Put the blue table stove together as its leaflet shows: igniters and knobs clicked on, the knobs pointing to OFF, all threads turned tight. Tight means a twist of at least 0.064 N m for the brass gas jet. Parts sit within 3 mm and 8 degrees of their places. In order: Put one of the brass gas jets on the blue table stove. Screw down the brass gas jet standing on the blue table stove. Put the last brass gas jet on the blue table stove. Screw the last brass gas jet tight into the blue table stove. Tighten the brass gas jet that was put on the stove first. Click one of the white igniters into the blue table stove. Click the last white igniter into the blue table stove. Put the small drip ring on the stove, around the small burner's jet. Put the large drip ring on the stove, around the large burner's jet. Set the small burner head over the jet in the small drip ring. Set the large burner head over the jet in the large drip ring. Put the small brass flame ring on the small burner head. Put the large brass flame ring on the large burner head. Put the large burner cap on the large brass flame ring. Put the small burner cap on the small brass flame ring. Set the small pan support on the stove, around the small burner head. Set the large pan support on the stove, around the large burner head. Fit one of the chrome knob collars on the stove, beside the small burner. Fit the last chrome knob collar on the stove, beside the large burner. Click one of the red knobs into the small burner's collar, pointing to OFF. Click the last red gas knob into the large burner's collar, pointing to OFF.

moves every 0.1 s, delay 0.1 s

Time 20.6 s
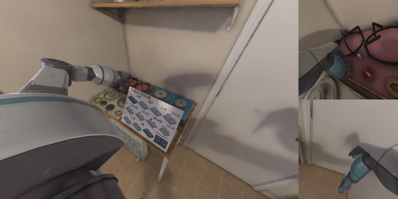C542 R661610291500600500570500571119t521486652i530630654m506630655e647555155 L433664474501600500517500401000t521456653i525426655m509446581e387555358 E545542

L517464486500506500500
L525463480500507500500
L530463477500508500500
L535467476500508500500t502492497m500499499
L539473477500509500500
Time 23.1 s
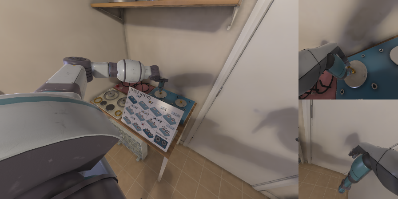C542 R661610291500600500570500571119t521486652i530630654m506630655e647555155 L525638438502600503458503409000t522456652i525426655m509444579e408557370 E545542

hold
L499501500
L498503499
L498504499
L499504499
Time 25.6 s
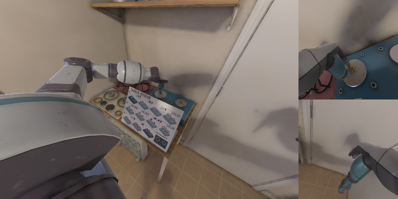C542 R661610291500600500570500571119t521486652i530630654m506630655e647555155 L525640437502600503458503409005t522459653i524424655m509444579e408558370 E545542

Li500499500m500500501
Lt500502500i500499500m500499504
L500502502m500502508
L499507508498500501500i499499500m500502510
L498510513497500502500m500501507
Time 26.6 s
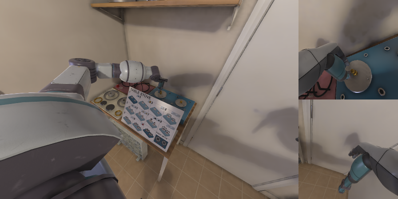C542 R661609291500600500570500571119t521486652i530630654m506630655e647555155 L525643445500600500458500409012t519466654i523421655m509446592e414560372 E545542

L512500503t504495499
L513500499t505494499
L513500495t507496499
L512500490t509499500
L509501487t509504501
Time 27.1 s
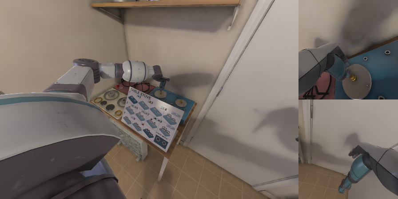C542 R661610291500600500570500571119t521486652i530630654m506630655e647555155 L530643445501600500457500409001t520455651i523421655m509446592e417561372 E545542

L503501486t507508502
L497500488t502508502
L493499492t499505502
L491500495t496502501i500499500m500500501
L490501497t495500500
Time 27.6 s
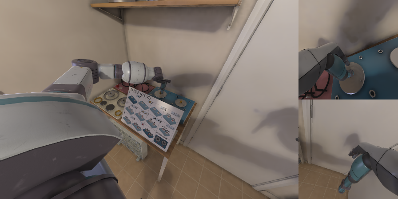C542 R661609291500600500570500571119t521486652i530630654m506630655e647555155 L529643440501600500458500409010t526464654i523421655m509446592e414561372 E545542

L490500501t494499500
L489500505t493499499
L490500509t492498499
L493500512
L498500513t495494498
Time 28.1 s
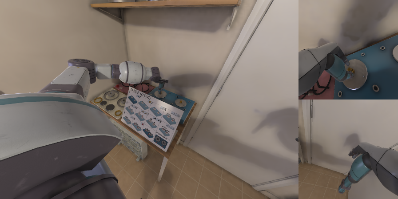C542 R661610291500600501570500571119t521486652i530630654m506630655e647555156 L525643441501600500458500409014t520468654i523420655m509446593e412560371 E545542

L503500512t499494499
L507500509e509498504
L509499506t503499500
L510499502t505500500
L511500498t506501501
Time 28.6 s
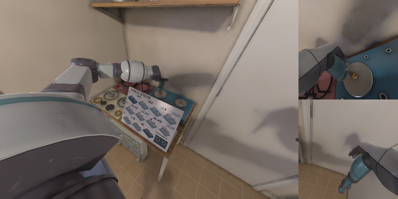C542 R661609291500600500570500571119t521486652i530630654m506630655e647555155 L527643446500600500458500409008t516461652i523420655m509446593e415560372 E545542

L512500495t507502501
L511501491t509503502
L508502487t509506502
L503502485t509509503
L498502487t505511502
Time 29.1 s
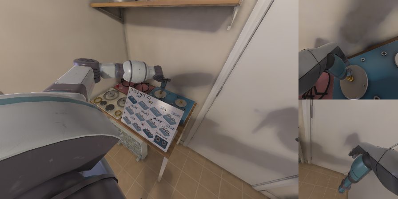C542 R660610291500600500570500571119t521486652i530630654m506630655e647555155 L531643442500600500458500409007t525461653i523420655m509446593e416560372 E545542

L493500491t501508501
L491500494t496500500
L489501497t495497499
L490501500t495496499
L490500505t495497499
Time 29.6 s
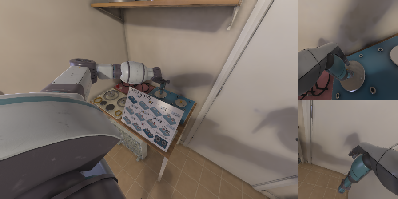C542 R661609291500600500570500571119t521486652i530630654m506630655e647555155 L527643439501600500458500409012t526466654i523420655m509446593e412560371 E545542

L491500509t494496499
L493500512t494495499
L497500513t495492498
L503500512t498492498
L508500509t500495499
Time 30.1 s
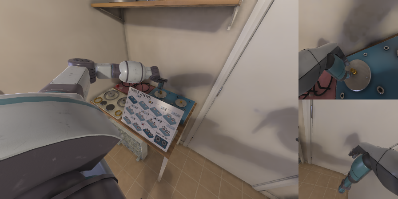C542 R661609291500600500570500571119t521486652i530630654m506630655e647555155 L525643443501600500458500409009t518463653i523420655m509446593e412560371 E545542

L510500506t501497500
L510499503t503499500
L511500498
L510501496t506502501
L507501496t506504502
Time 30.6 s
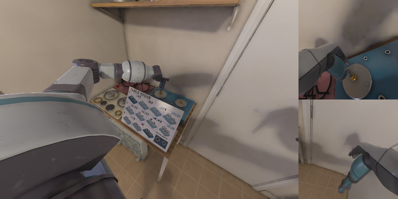C542 R661609291500600500570500571119t521486652i530630654m506630655e647555155 L529643445501600500458500409003t517457651i523420655m509446593e417561372 E545542

Lt507507502
Lt505508502
Lt504509502
Lt502509502
Lt501510502
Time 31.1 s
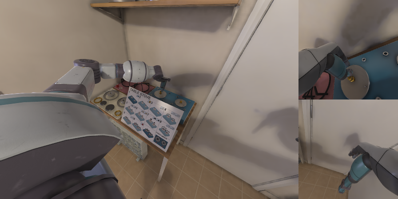C542 R661610291500600500570500571119t521486652i530630654m506630655e647555155 L530643445501600500458500409005t524458652i523420655m509446593e417561373 E545542

L501502496t499511502
L502502492
L501502488t498512502e498497500
L498501487t497511501
L494501489t495510501
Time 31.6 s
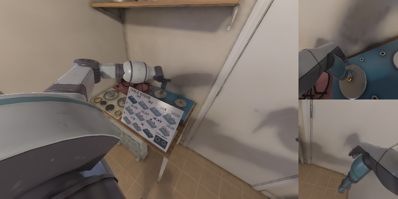C542 R660610291500600500570500571119t521486652i530630654m506630655e647555155 L531643442501600500458500409011t525465654i523420655m509446593e417561373 E545542

L491500492t496504500
L490500496t496500500
L490501499t497497500
L491501502t500494499
L491501506t501493499
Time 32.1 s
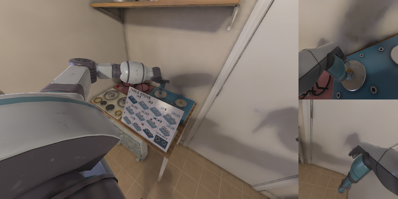C542 R661609291500600500570500571119t521486652i530630654m506630655e647555155 L526643439501600500458500409016t520470654i523420655m509446593e412560371 E545542

L493500509t501493499
L497500510t501492499
L501500511
L505500511t502491498
L509500508
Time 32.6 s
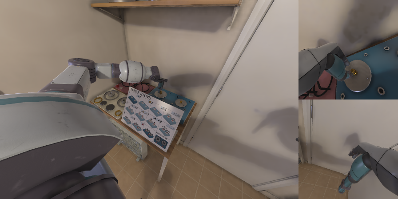C542 R661609291500600500570500571119t521486652i530630654m506630655e647555155 L525643444501600500458500409011t519464653i523420655m509446593e412560371 E545542

L511500505
L513500500
L513500496t504500500
L511501493t505502501
L508501490t505505502
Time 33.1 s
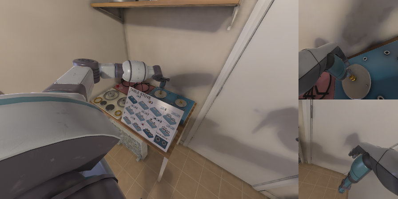C542 R661609291500600500570500571119t521486652i530630654m506630655e647555155 L530643445501600500458500409002t521456651i523420655m509446593e417561372 E545542

L503501488t504507502
L499501488t502508502
L495501490t500508502
L492500493t498506501
L490500496t497505501
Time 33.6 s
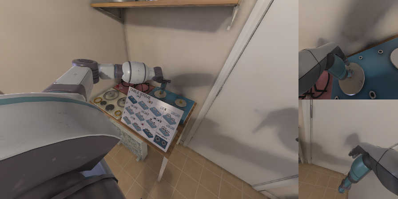C542 R661609291500600500570500571119t521486652i530630654m506630655e647555155 L529643440501600500458500409011t526464654i523420655m509446593e414561372 E545542

L490500499t496502500
L490500503t495501500
L490500506t495499500e496495499
L493500510t496497499
L497499511t497495499
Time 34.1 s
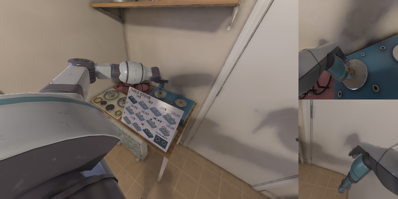C542 R661609291500600501570500571119t521486652i530630654m506630655e647555155 L525643441501600500458500409015t520469654i523420655m509446593e412559371 E545542

L501501511t499494499
L505500510t500494499
L508500507t501495499
L510500504t503496499
L511500500t504497500
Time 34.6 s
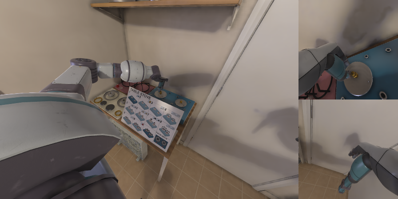C542 R661609291500600500570500571119t521486652i530630654m506630655e647555155 L527643445501600500458500409009t517462653i523420655m509446593e415560372 E545542

L512500497t505498500
L511501493t507501501
L509501490t507504501
L504502488t506507502
L500501487t504508502
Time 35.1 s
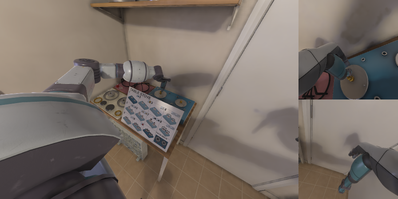C542 R661610291500600500570500571119t521486652i530630654m506630655e647555155 L531643443501600500458500409003t523457652i523420655m509446593e417561372 E545542

L495501489t501508502
L492500492t498505501
L490500496t497501500
L489500499t496499499
L490500503t495498499
